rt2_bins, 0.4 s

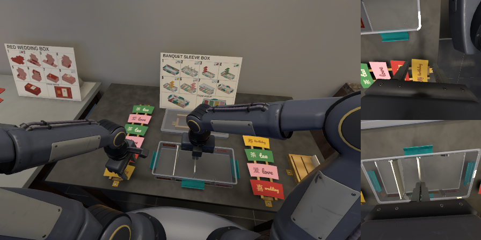R 351 -9 95, 0 0 -100, 1 -100 0, 2. L 276 241 78, 0 0 -100, -99 14 0, 62. Base. Camera 49 11 655, 65 9 -76, 13 -99 0

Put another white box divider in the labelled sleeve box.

0 128 128 95 128 128 128 255 128 128 128 128 128 128 110 128 128 128
